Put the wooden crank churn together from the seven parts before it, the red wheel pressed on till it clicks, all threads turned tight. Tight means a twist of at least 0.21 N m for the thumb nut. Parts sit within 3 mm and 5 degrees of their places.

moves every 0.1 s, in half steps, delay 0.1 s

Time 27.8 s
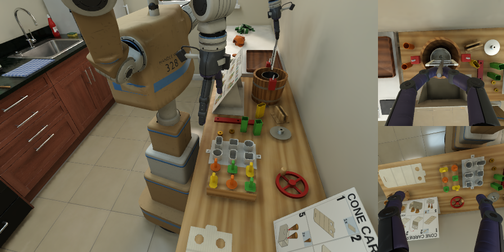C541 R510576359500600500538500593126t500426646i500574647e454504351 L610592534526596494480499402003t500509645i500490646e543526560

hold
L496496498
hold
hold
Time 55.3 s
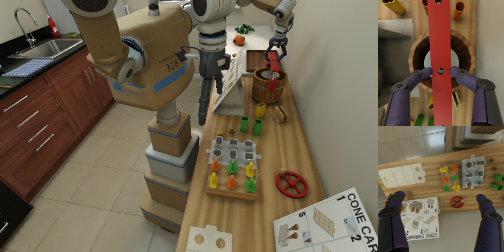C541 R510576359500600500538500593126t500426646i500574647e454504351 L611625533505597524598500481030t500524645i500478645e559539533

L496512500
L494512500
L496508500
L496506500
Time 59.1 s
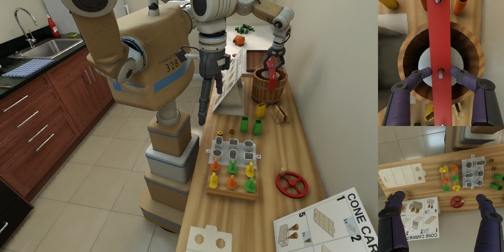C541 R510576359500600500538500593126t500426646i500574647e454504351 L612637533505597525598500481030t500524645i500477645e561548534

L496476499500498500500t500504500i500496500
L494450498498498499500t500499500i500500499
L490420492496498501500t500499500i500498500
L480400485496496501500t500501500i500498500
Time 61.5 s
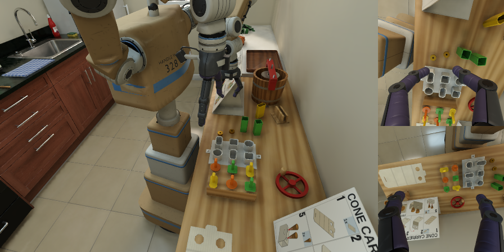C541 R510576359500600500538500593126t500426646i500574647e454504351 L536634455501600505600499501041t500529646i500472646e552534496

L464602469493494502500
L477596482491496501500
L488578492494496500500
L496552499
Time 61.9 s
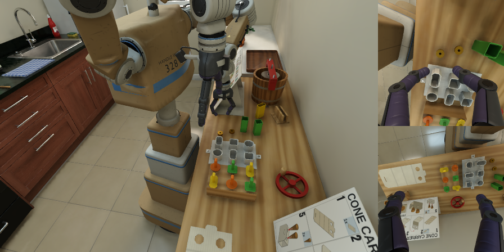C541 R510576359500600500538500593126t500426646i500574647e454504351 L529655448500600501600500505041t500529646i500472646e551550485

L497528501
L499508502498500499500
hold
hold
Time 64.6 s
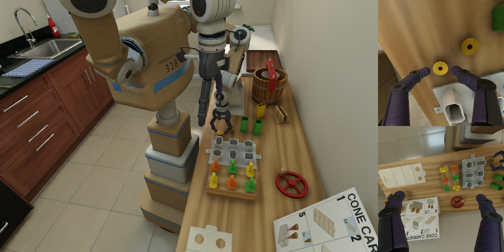C541 R510576359500600500538500593126t500426646i500574647e454504351 L529683448499600500590500455036t500527646i500474646e549578484

L497504501t500495499i500506499
Lt500496500i500504500
Lt500499500i500501500
Lt500493499i500508498
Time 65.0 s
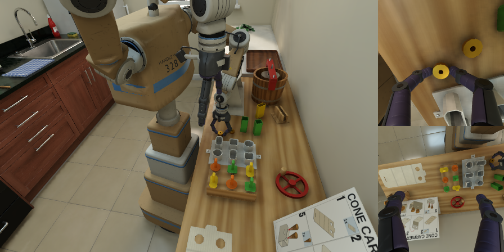C541 R510576359500600500538500593126t500426646i500574647e454504351 L528685448500600500590500456028t500522646i500478646e548580484

Lt500488496i500517494
Lt500485494i500522491
hold
L499492502t500485495i500522492
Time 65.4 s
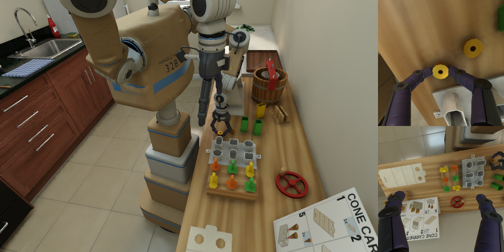C541 R510576359500600500538500593126t500426646i500574647e454504351 L528685448500600500590500456024t500520645i500479646e548580484

L499474502
L499450502
L499418502
L499396504500498500500
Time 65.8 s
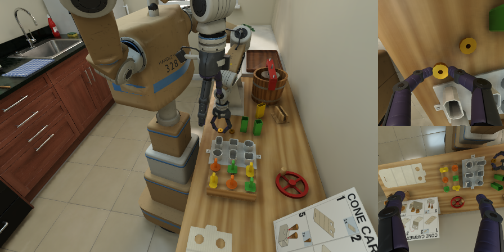C541 R510576359500600500538500593126t500426646i500574647e454504351 L529679448500600500590500456024t500520646i500479646e550577485

L499382504500490500500
L501376504500478500500
Re508500503 L504380506502454501500e510418516
L508390509502432501500e501410515
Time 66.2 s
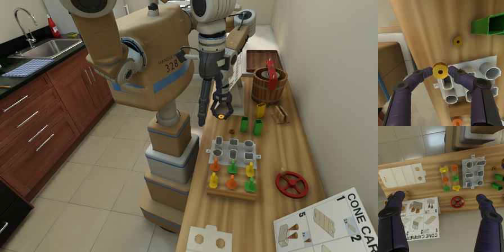C541 R510576359500600500538500593126t500426646i500574647e454504351 L529654448500600499594499466024t500520646i500479646e554562488

L514396515502420501500e500408525
L520398521501416503500e500408540
L532404532501416503500e505424556
L543414542499416502500e503430568
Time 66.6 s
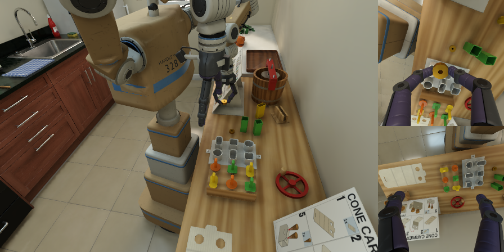C541 R510576359500600500538500593126t500426646i500574647e454504351 L532634451500600499598500521024t500520646i500479646e554543493

L556426552500414500500e504442577
L565442557502416501500e505460580
L574458562501416503500e502470578
L577472565501418503500e501478574
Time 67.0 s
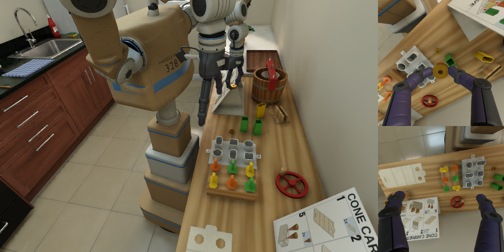C541 R510576359500600500538500593126t500426646i500574647e454504351 L545620461500600499568501573024t500520646i500479646e555531509

L579482568500418500500e502492570
L579490568501418498500
L579498568503418499500e503510556
L581502569502416501500e499504548
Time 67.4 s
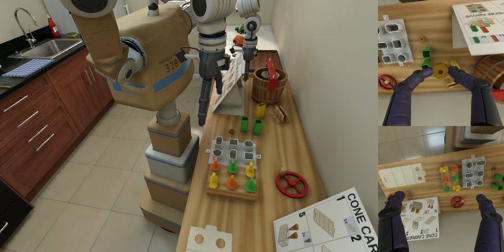C541 R510576359500600500538500593126t500426646i500574647e454504351 L562617475500600499516501599024t500520646i500479646e556529525

L577508567500418500500e500508540
L577510567501418498500
L579512566501418498500
L579512566501418498500
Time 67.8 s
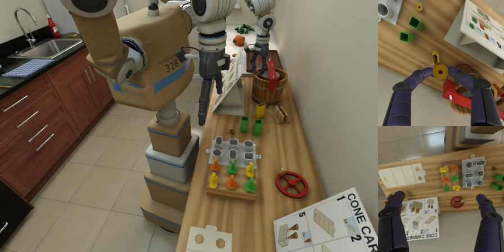C541 R510576359500600500538500593126t500426646i500574647e454504351 L578619489499600499458500591024t500520646i500479646e556531535

L579514566500416500500
L577514567502418501500
L570514561503424499500
L563512552501432496500
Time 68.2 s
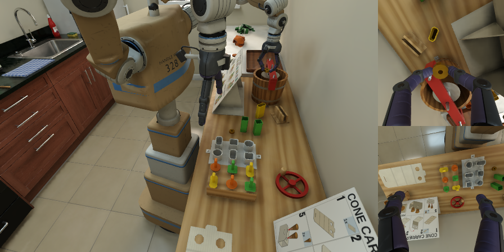C541 R510576359500600500538500593126t500426646i500574647e454504351 L595623502499600499414499552024t500520646i500479646e557537538

L544508538501450498500
L529504526501466498500
L515500513501482498500
hold
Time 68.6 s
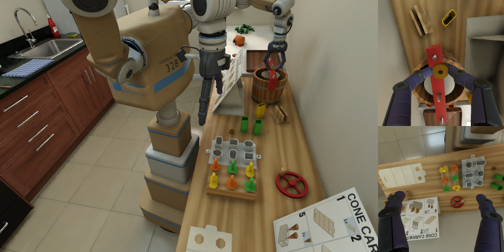C541 R510576359500600500538500593126t500426646i500574647e454504351 L604625510499600499402500520024t500520646i500479646e559541537

hold
hold
hold
hold
L495496496e502496488
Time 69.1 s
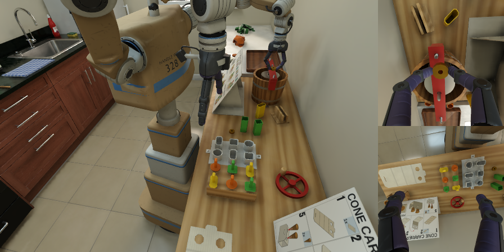C541 R510576359500600500538500593126t500426646i500574647e454504351 L605625510500600499402500520024t500520646i500479646e559541537

L493496496e501494490
hold
hold
hold
L501500490
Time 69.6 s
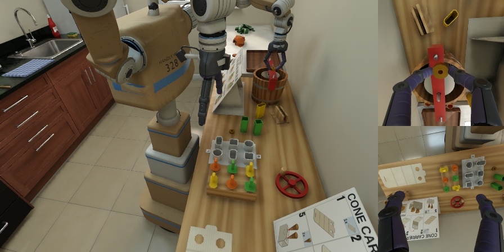C541 R510576359500600500538500593126t500426646i500574647e454504350 L604625509500600499402500520024t500520646i500479646e559540537

L507502479
L505508478
L502514486503500499500
L500518494
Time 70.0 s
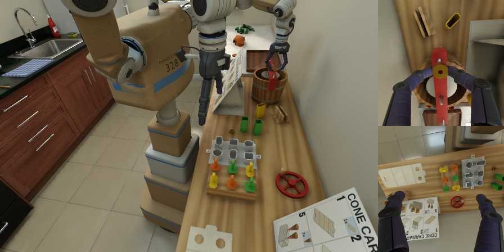C541 R510576359500600500538500593126t500426646i500574647e454504350 L606626506500600499402500520024t500520646i500479646e560542533

L496516499
L496514501
L496512501
L497512501
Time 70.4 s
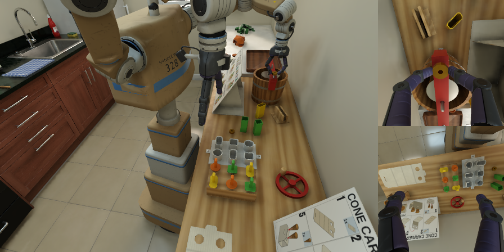C541 R510576359500600500538500593126t500426646i500574647e454504350 L606630505500600500402500520024t500520646i500479646e561544532

L496512501
L496508501
hold
hold
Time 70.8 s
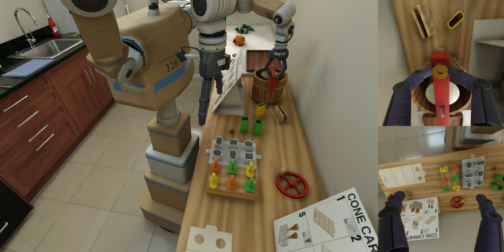C541 R510576359500600500538500593126t500426646i500574647e454504350 L606633505500600500402500520024t500519646i500479646e561546532

L496498501500548500500
L496498501500596500500
L496498499500620500500
L496498499500620500500e502502488
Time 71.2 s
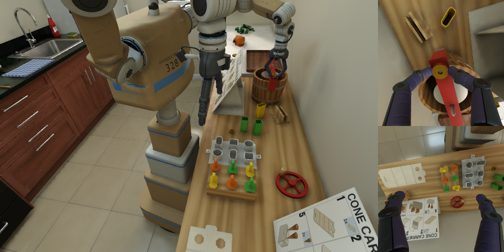C541 R510576359500600500538500593126t500426646i500574647e454504350 L606633506501600500414500550024t500519646i500479646e561544532

L496498499500622500500
L496498501500622500500e503508491
L496498499500622500500e503508491
L494498498500622500500
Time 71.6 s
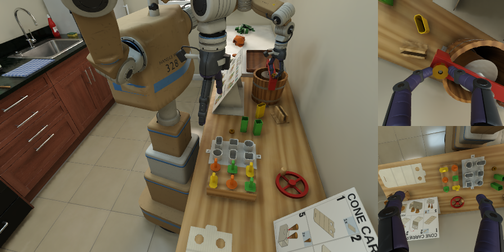C541 R510576359500600500538500593126t500426646i500574647e454504351 L606633506500600500480500598024t500520646i500479646e560544532

L494498498500622500500e503506491
L494498500502624501500
L494498500500620500500t500486494i500520492e503506491
L494498500500622500500i500519493
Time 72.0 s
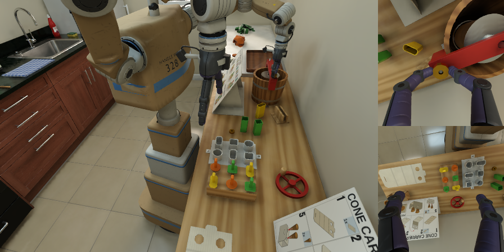C541 R510576359500600500538500593126t500426646i500574647e454504351 L606633505500600500562500579024t500520646i500480646e561544531

L494498500500622500500t500486495e502506494
L494498500500620500500t500485494i500519493e503508491
L496498501500620500500t500484494i500520492e502508494
L496498501500618500500e503508492
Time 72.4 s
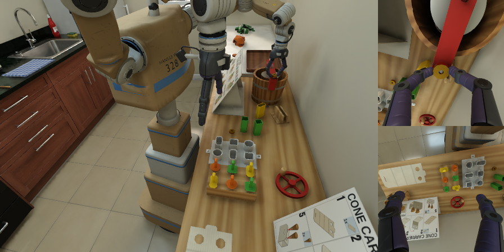C541 R510576359500600500538500593126t500426646i500574647e454504350 L606633505500600500600500503024t500521646i500480646e561544531

L496498501500620500500
L496498501500622500500e501500492
L496498501501620498500e502504494
L495498503500620500500e501506496
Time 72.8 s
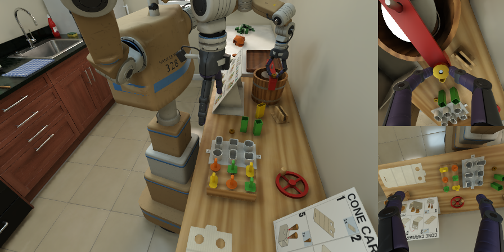C541 R510576359500600500538500593126t500426646i500574647e454504351 L606633505500600500568500427024t500521646i500480646e561544531

L496498501500622500500e502506494
L496498501500622500500t500488496i500516495
L496498501500620500500t500496499i500506499
L496498501500604500500t500501500i500499500
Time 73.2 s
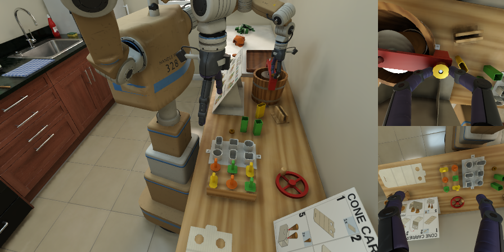C541 R510576359500600500538500593126t500426646i500574647e454504351 L606633505500600500488500401024t500520646i500480646e561544531

L496498501500524500500t500504500i500497500
L496498501500438500500
L497498501500390500500
L497498501500378500500
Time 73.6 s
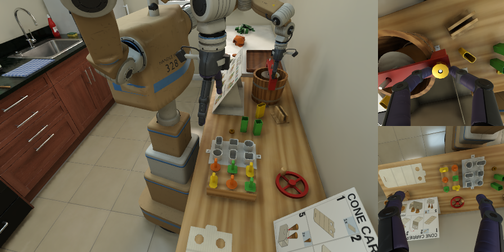C541 R510576359500600500538500593126t500426646i500574647e454504351 L606633505500600500468500405030t500524646i500477646e560543531

L497498501500374500500t500501500i500499500
L496498501501378498500
L496496501501378498500i500499500
L496496501500378500500e503508492
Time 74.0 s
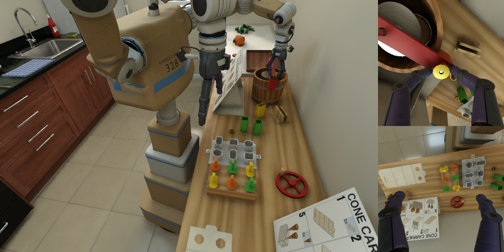C541 R510576359500600500538500593126t500426646i500574647e454504351 L606633505500600500553500415032t500525646i500476646e561547532

L498498499500376500500e502502488
L498498499500378500500e501500490
L496498499500376500500e501500492
L496496501500376500500e501500492
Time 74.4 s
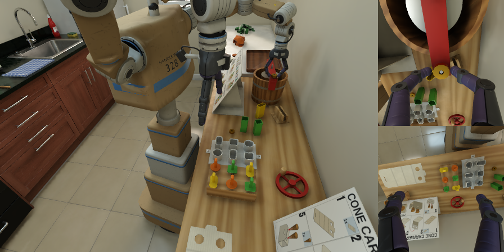C541 R510576359500600500538500593126t500426646i500574647e454504351 L606633505500600500599500485033t500525646i500476647e561548532

L496496501500378500500e501500490
L496496501500378500500e501498490
L496498501500378500500
L496498501500376500500e502506494
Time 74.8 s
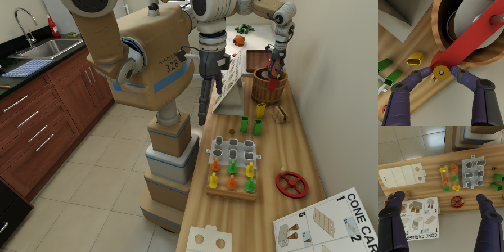C541 R510576359500600500538500593126t500426646i500574647e454504351 L606633505500600500575500566033t500525646i500476647e561547532

L497498501500376500500e501500492
L498496499500378500500
L496496501500376500500e501506496
L496498501500378500500e501502498
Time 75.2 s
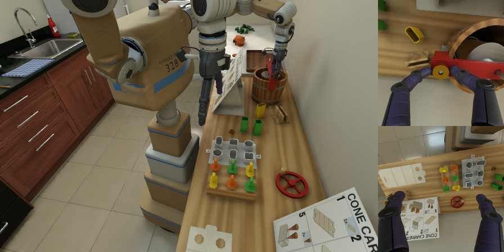C541 R510576359500600500538500593126t500426646i500574647e454504351 L606633505500600500496500600033t500525646i500475647e561548532

L496498501500376500500e500496494
L496498501500376500500
L497496501500378500500e501500492
L497498501500376500500t500495500i500505500
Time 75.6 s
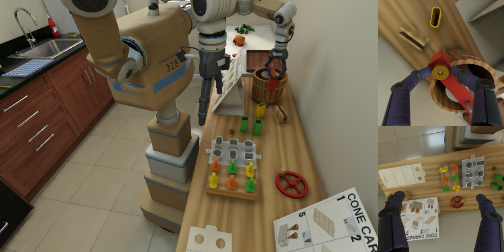C541 R510576359500600500538500593126t500426646i500574647e454504351 L606633505500600500422500562033t500525646i500475647e561548532

L498496499501376498500e502506494
L496498501501392498500
L496496501500474500500t500498499i500505498
L496498501500562500500t500493497i500513495
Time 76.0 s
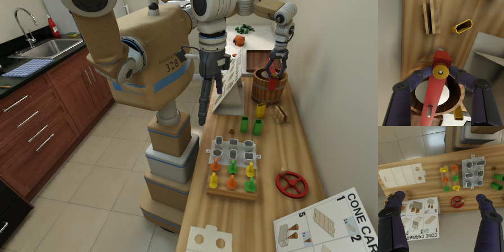C541 R510576359500600500538500593126t500426646i500574647e454504350 L606633505500600500401500483027t500522646i500478647e562549532

L496498501500612500500t500487495i500521492
L496496501500622500500t500487495i500521492e497480489
L496496501500622500500t500486495i500522492
L494496500500622500500
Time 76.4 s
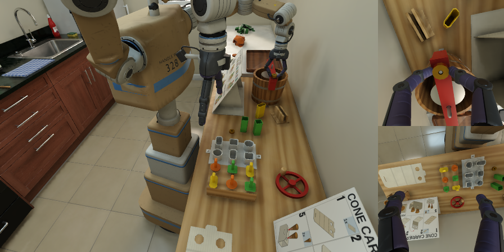C541 R510576359500600500538500593126t500426646i500574647e454504350 L606633505500600500410500543024t500520645i500480646e561547532

L494496500500624500500
L496496501500624500500e501500490
L496496499500624500500
L494496500500624500500e503506491
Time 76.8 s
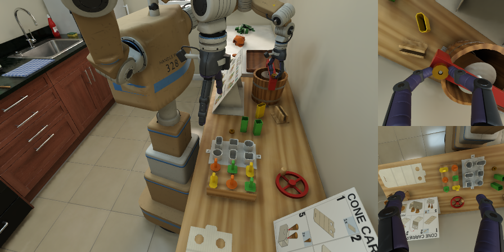C541 R510576359500600500538500593126t500426646i500574647e454504351 L606633506500600500474500597024t500520645i500480646e561544532

L494496500500624500500e503506491
L494496500500622500500e503506492
L494496500500622500500e503508491
L494496500500622500500
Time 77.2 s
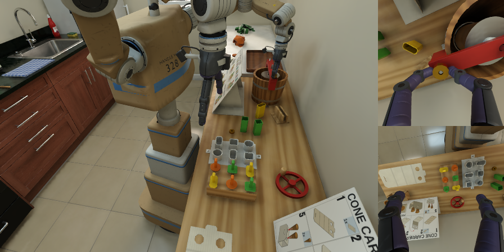C541 R510576359500600500538500593126t500426646i500574647e454504350 L606633505500600500558500581024t500520645i500480646e561544532

L496496501500622500500e501502490
L496496501501624498500e503506492
L496498501501624498500
L496498501500622500500e501500492
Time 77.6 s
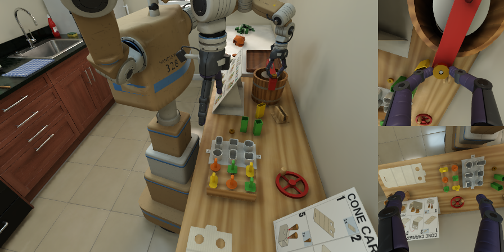C541 R510576359500600500538500593126t500426646i500574647e454504350 L606633505500600500600500507024t500521645i500481646e561544532

L496496501502622501500e501504490
L496496501500624500500e503508492
L496496501500624500500e502506494
L496496501500626500500
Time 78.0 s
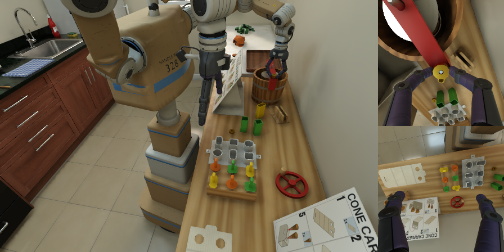C541 R510576359500600500538500593126t500426646i500574647e454504351 L606633505500600500571500429023t500521645i500481646e561544531

L496496501500624500500e500500494
L496496501500624500500t500489496i500516494e502506494
L496498501500622500500t500496499i500506498
L496496501500614500500t500501500i500499500
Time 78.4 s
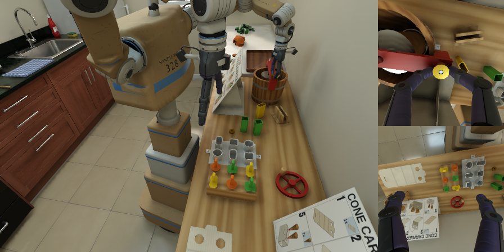C541 R510576359500600500538500593126t500426646i500574647e454504351 L606633505500600500489500401024t500520645i500480646e561544531

L496496501500576500500t500503500i500497500
Lt500503500
hold
hold
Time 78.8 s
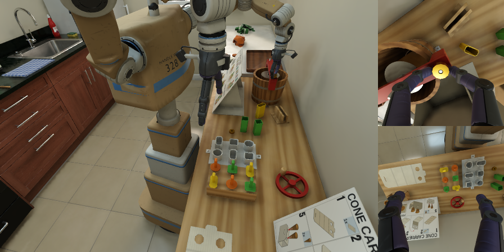C541 R510576359500600500538500593126t500426646i500574647e454504350 L606633505500600500439500421029t500523646i500477646e560542531

L498498499500452500500
L498496499500402500500
L497498501500378500500i500499500
L497496501501376498500
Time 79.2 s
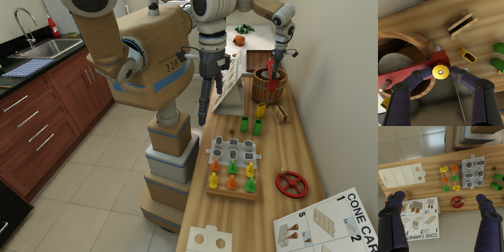C541 R510576359500600500538500593126t500426646i500574647e454504350 L606633505500600500467500405031t500524646i500477646e561544531

L497498503501376498500
L497498501500376500500t500501500i500499500
L496498501500376500500e503510492
L496498501500378500500e501500492
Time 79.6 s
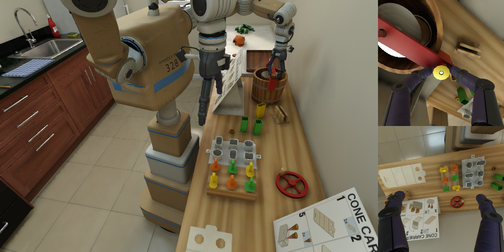C541 R510576359500600500538500593126t500426646i500574647e454504350 L606633505500600500552500415032t500524646i500476646e561548532

L496496499500376500500i500499500
L496496501500378500500e501500490
L496496501500380500500
L496496501500378500500e501498492
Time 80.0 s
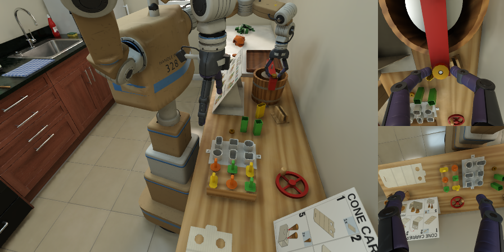C541 R510576359500600500538500593126t500426646i500574647e454504351 L606633505500600500599500485033t500525646i500475646e561548532

L496500501500376500500
L498496499500374500500e501500490
L497498501500378500500e501498492
L496496501500378500500e501496492
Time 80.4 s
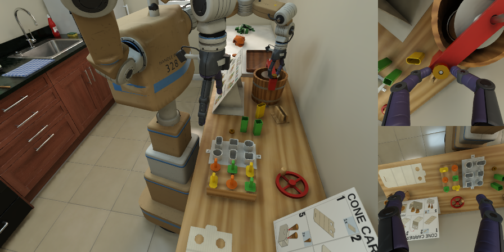C541 R510576359500600500538500593126t500426646i500574647e454504351 L606633505500600500574500567034t500525646i500475646e561549532

L496498501500378500500
L496496501500378500500e502506494
L496498501500376500500e501500492
L496496501500376500500e501498492
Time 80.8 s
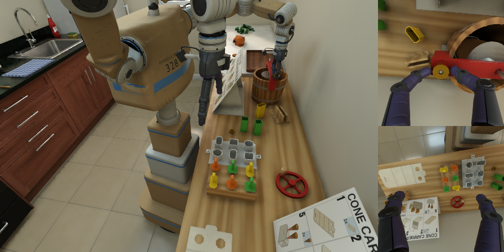C541 R510576359500600500538500593126t500426646i500574647e454504350 L606633505500600500497500600034t500525646i500475646e561549532

L497498501500378500500e501500490
L497498501500378500500
L496498501500376500500e501500492
L496496501500376500500t500496500i500504500
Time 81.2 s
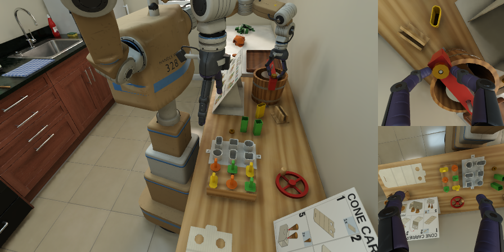C541 R510576359500600500538500593126t500426646i500574647e454504350 L606633505500600500422500562034t500525646i500475646e561548532

L496496499501378498500
L496498501500394500500t500496500i500504500
L496498501500472500500t500499500i500501500e501498492
L497498501500564500500t500495498i500509497
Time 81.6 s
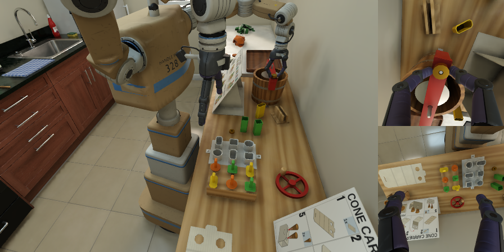C541 R510576359500600500538500593126t500426646i500574647e454504351 L606633505500600500402500482028t500522646i500478646e562550532

L496496501500612500500t500489496i500517494
L496496501500620500500t500486495i500521492
L496496501500624500500
L496496501500622500500t500486495i500521492
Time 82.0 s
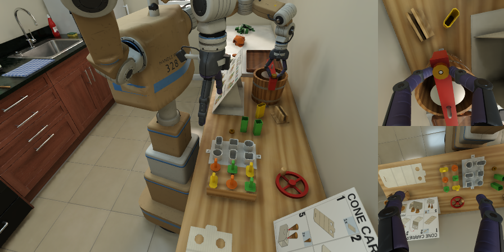C541 R510576359500600500538500593126t500426646i500574647e454504351 L606634505500600500410500543024t500521645i500480646e561547532

L496496501500624500500
L496496501500626500500e501498492
L496496501500622500500
L496496501500624500500e502506494
